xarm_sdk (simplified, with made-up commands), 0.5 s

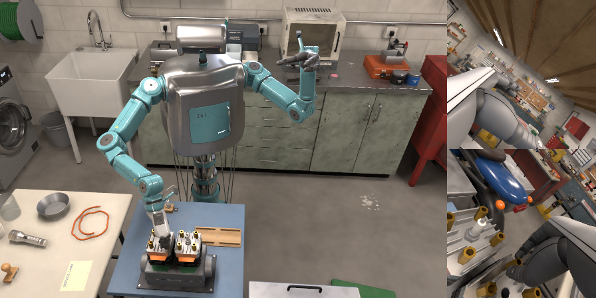R 607 -342 986, 0 0 -100, 100 -8 0, 7, tips 17 31 124, 16 61 125, 6 45 69. L 512 152 1552, 27 -96 5, -92 -28 -27, 96, tips 15 12 123, 21 -106 124, 4 -106 125. Base. Camera 1383 -419 2015, -73 28 -62, 36 93 0
right.set_servo_cartesian([606.7, -342.1, 985.9, -179.7, 0.0, 85.6])
right.set_gripper_position(61)
right.move_thumb(16.6, 31.1, 124.3)
right.move_index(16.0, 61.1, 125.2)
right.move_middle(6.4, 44.8, 69.4)
left.set_servo_cartesian([511.8, 151.6, 1552.1, -78.7, -74.3, -175.1])
left.set_gripper_position(850)
left.move_thumb(15.1, 11.9, 123.1)
left.move_index(21.2, -105.6, 124.3)
left.move_middle(4.1, -106.1, 125.3)
base.move(0.0, 0.0, 0.0)

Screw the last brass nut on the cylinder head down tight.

right.set_servo_cartesian([606.8, -342.4, 986.2, -179.7, 0.1, 85.6])
right.set_gripper_position(0)
right.move_thumb(5.7, 39.3, 123.9)
right.move_index(26.2, 53.6, 124.4)
right.move_middle(6.4, 44.7, 68.5)
base.move(-0.1, 0.0, 0.0)
